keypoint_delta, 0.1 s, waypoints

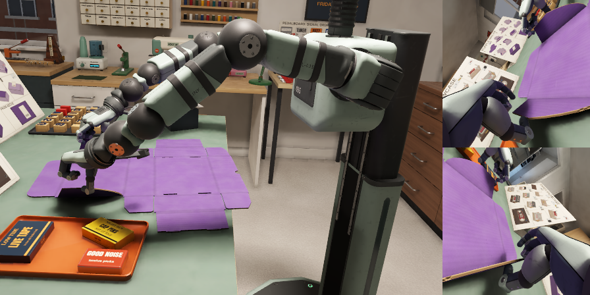R -351 392 996, -29 95 -15, -58 -30 -76, 25, tips 13 13 90, 13 65 91, 5 37 63, -8 33 55. L -304 393 750, -31 95 4, 82 28 -50, 25, tips 13 -14 90, 13 -65 92, 5 -37 63, -8 -34 56. Base. Camera 442, 2 36 93, 100 -5 0

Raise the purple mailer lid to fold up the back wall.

R500500496497499498502502505t500500500i500500500m500500499r500500501 L500500497496498502504501498t501500500i500500500m500500500r500500500 B500500500
